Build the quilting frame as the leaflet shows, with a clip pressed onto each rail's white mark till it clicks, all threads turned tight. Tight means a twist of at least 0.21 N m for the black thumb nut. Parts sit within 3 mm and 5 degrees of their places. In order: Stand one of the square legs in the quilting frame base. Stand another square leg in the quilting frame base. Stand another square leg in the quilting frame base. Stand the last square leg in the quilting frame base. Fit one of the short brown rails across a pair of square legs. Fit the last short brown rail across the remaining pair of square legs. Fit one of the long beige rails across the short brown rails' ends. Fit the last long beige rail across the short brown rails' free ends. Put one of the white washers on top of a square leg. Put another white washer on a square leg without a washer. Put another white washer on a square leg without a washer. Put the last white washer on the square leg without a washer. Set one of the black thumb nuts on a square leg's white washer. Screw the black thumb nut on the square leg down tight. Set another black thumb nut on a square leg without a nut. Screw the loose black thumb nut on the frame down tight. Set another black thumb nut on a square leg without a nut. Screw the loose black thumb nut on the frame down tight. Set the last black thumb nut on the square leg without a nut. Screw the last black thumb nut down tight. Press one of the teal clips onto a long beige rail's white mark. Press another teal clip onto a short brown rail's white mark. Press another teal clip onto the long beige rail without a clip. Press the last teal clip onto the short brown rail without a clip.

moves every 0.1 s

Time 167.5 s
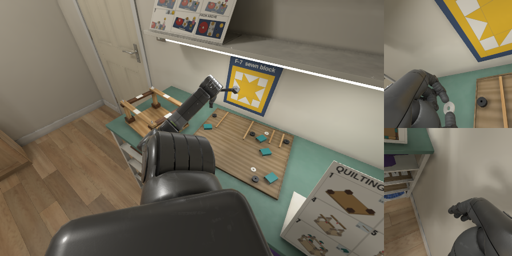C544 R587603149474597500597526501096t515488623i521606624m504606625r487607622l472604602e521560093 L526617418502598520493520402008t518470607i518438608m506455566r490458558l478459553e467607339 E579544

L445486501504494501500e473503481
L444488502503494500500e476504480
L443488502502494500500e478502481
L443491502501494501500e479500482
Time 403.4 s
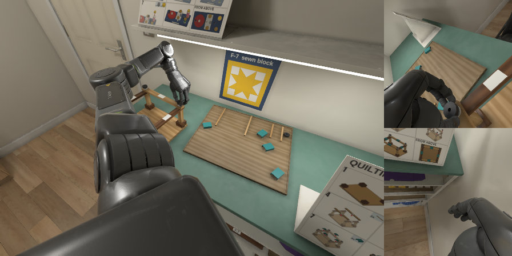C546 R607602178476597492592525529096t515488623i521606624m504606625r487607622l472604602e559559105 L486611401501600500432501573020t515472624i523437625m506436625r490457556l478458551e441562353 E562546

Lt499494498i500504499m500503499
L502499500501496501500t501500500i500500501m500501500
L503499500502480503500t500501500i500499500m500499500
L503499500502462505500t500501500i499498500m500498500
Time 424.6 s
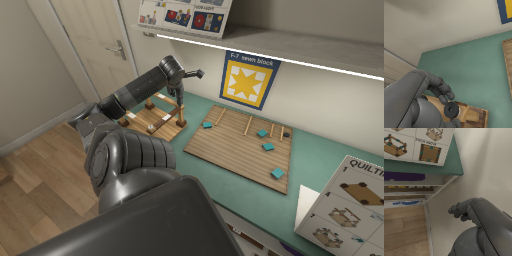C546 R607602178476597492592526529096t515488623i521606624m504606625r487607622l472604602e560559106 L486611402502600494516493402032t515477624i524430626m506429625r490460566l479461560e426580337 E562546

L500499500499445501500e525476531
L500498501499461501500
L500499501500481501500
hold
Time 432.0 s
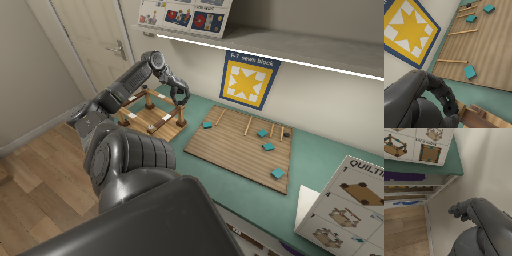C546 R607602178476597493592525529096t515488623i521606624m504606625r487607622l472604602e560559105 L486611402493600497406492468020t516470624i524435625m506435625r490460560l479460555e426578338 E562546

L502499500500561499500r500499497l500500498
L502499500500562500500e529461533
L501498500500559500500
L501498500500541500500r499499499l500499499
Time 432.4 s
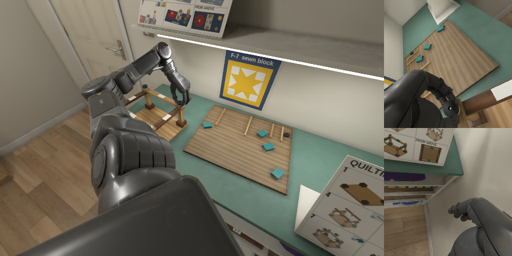C546 R607602178476597492592525529096t515488623i521606624m504606625r487607622l472604602e560559105 L486611402494600503419493558020t516470624i524435625m506435625r491459557l479460552e437564350 E562546

L501498500500519500500
hold
Lr500498499l500499499
hold
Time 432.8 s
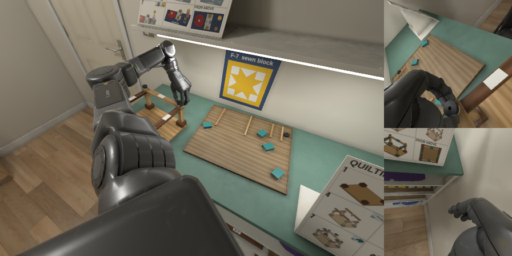C546 R607602178476597492592525529096t515488623i521606624m504606625r487607622l472604602e559559105 L486611402495600504429494571020t516470624i524435625m506435625r490458556l478459552e440560352 E562546

hold
hold
L501498499
L501498499500501500500
hold
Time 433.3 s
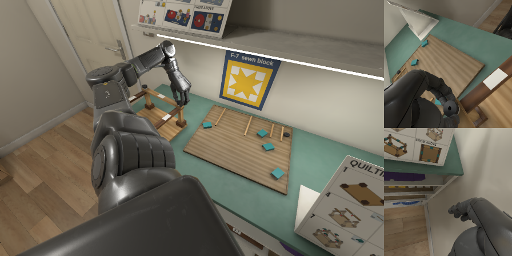C546 R607602178476597492592525529096t515488623i521606624m504606625r487607622l472604602e559559105 L486611402495600504430494571020t516470624i524435625m506435625r490457556l478458551e440560352 E562546

hold
L502498499500499500500t499487496i499506498m500506498
L502498499500494500500t500495498i500503499m500503499
L502498499499475497500t500501500i500499500m500499500e484522488
L501498499497455495500
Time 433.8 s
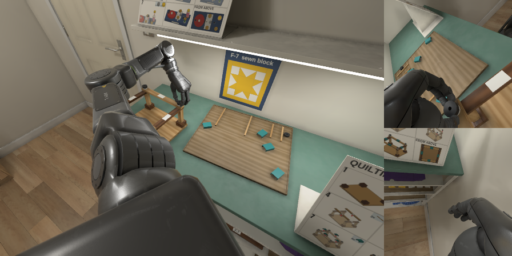C546 R607602178476597492592526529096t515488623i521606624m504606625r487607622l472604602e559559105 L486611401496600503421495561022t515471624i524434625m506434625r490457556l478458551e437563350 E562546

L500499499498442495500t501501500i500498500m500498500
L500499499499440497500t501501500i500497500m500497500e469540462
L501499499500440499500t501503500i500496500m500496500
L502499499500440500500t500504500i500498500m500497500r500500501l500500501
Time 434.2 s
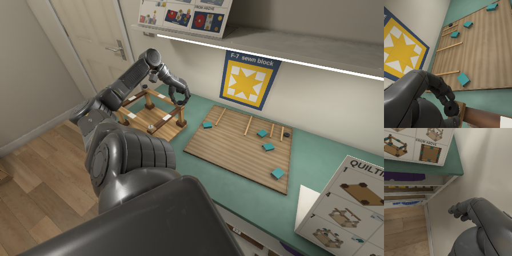C546 R607602178476597492592525529096t515488623i521606624m504606625r487607622l472604602e560559105 L486611401500600500401500484027t516473624i524431625m506431625r490457556l478458551e425579336 E562546

L503499500500442500500m500499500r500502504l501502503e485519473
L502499500500444500500t499502500r500501503l501503504
L502499500500445500500r500502506l500501503
L502500500500445500500r500500504l500501502
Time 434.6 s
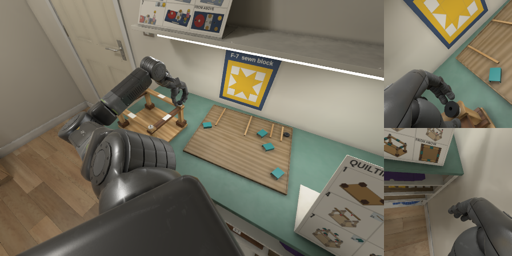C546 R607602178476597492592526529096t515488623i521606624m504606625r487607622l472604602e560559106 L486611401500600500442500418031t515476624i524430625m506430625r490459560l479460555e421585329 E562546

L502500500500444500500r500500504l500500502
L502500500500441500500r500500502
L502500501500439501500r500500502l500500502
L501500501500439501500r500500502e528476538
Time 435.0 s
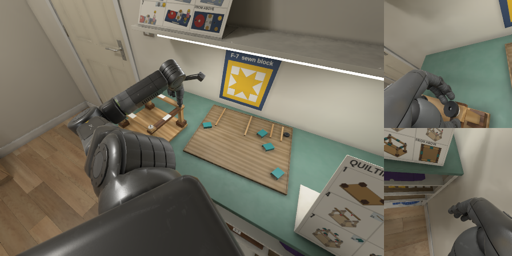C546 R607602178476597492592525529096t515488623i521606624m504606625r487607622l472604602e560559106 L487611401501600500508500400031t515477624i524430625m506430625r490459564l478461556e426583336 E562546

L500498501500454501500r500500502l500500502
L500498501500477502500r500501501
L499499500499493501500r500501501l501500502
hold
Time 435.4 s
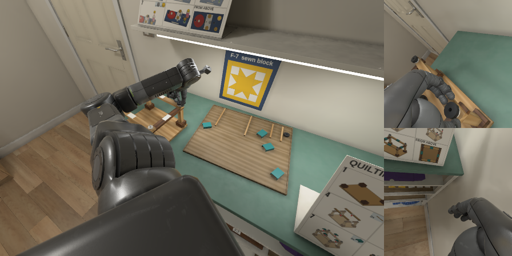C546 R606603178476597492592526529096t515488623i521606624m504606625r487607622l472604602e559559105 L486611401500600501557501418031t515477624i524430625m506430625r490460566l478461559e432577343 E562546

hold
L502500500
L502500500500500501500t500499500
L502500500t500495500i500505500m500505500
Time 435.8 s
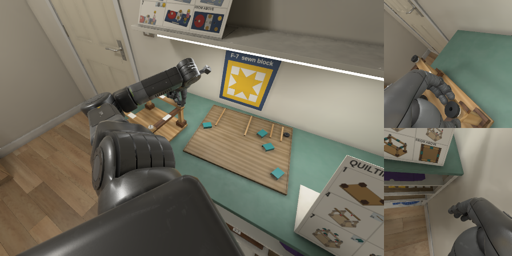C546 R607602178476597493592525529096t515488623i521606624m504606625r487607622l472604602e559559105 L486611401500600501557500418031t515477624i524430625m506430625r490460566l479461560e432577344 E562546

L502500500500501500500
L502500500500503500500t500495500m500505500
L501500500500505500500t500495500i499505500m500505500
L501500500499519500500t500496499i499502499m500502499
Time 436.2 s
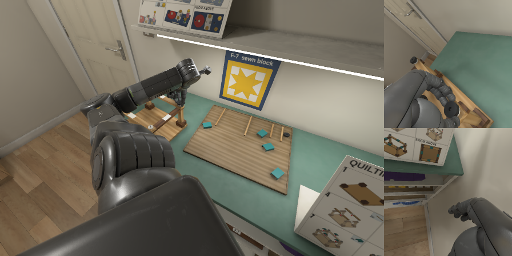C546 R607602178476597492592525529096t515488623i521606624m504606625r487607622l472604602e559559105 L486611401500600501554501416023t515472625i524435625m506435626r490460566l479461560e432577343 E562546

L502501499499539500500t501491497i499504499m500504498r500500498l500500498e479517474
L501501499500554500500t501485495i499506498m500506497r500500497
L500500499501559500500i499507498l501500497
L500500500500557500500t500486496i499508498m500508497r500500497
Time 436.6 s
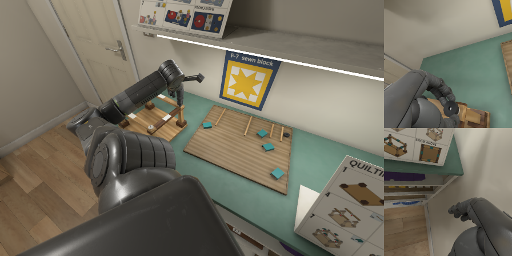C546 R607603178476597493592525529096t515488623i521606624m504606625r487607622l472604602e559559105 L487611401500600500502500400020t516470624i524435625m506435625r490460564l479461558e424584332 E562546

L501500501500556500500r500500497l501500498e487501485
L501500501500555499500r500500497l500500498
L501500501500556499500r500500497l500500498
L501499501500556499500
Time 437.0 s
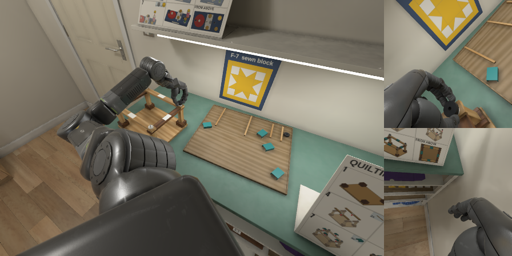C546 R607602178476597493592526529096t515488623i521606624m504606625r487607622l472604602e560559106 L486611401500600499431500428020t516470624i524435625m506435625r491460561l479461555e421583330 E562546

L501499501500558500500r500500497l500499498
L501500501500560500500
L501500501500561499500
L502499501500560499500t499486496m499507498r499499499l500499498
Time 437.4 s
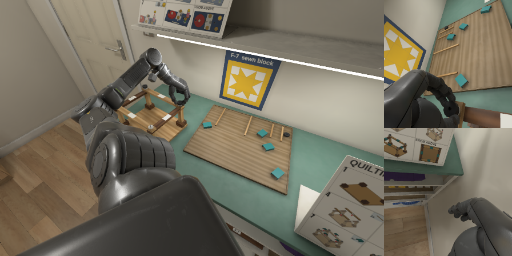C546 R607602178476597493592525529096t515488623i521606624m504606625r487607622l472604602e560559105 L486611402500600499401500510020t516470624i524435625m507435625r491460558l479460553e429576341 E562546

L502500500500560500500e535451538
L502499501500555500500
L501498501500535500500m500506498r500499499l500499499
L500498501501514500500
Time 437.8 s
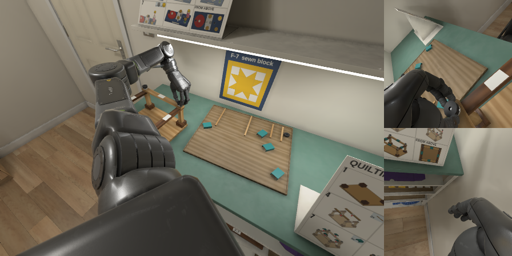C546 R607603178476597492592526529096t515488623i521606624m504606625r487607622l472604602e559559105 L486611402500600499432501573020t516470624i524435625m506436625r490459557l478459551e442557354 E562546

hold
Lt498486496r500498499
hold
hold
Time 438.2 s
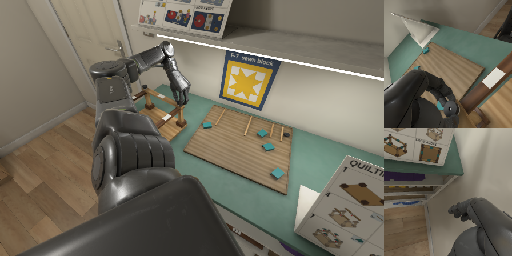C546 R607602178476597492592525529096t515488623i521606624m504606625r487607622l472604602e559559105 L486611402500600500433501575020t515470624i524435625m506435625r490457556l478458551e443557354 E562546

L502500500
hold
L502500500
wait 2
L502500500t499493498i499504499m500503499
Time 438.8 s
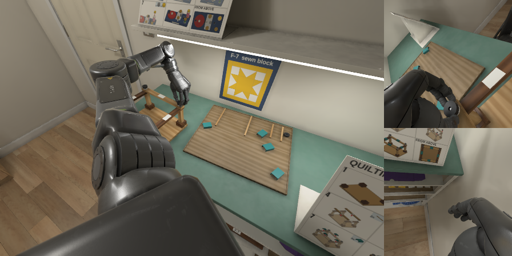C546 R607602178476597492592525529096t515488623i521606624m504606625r487607622l472604602e559559105 L486611402500600500433500574020t515470624i524435625m506435625r490457556l478458551e443557354 E562546

L503500500500495501500t500499500i500501500m500501500
L503501499502477503500t500501500i500499500m500499500e480529486
L503501499503458505500t500501500i500498500m500498500
L501500499503446504500t500501500i500497500m500497500
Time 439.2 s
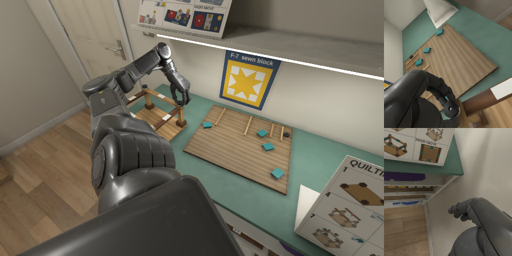C546 R607602178476597492592526529096t515488623i521606624m504606625r487607622l472604602e559559105 L486612402496600501415496553024t515473624i524434625m506434625r490457556l478458551e436566349 E562546

L502498500502443503500t500502500i500497500m500497500
L501498500501443501500t501503500i500497500m500497500e475530469
L502498500500444501500
L502499500500445500500t500501500r500501502l500501501
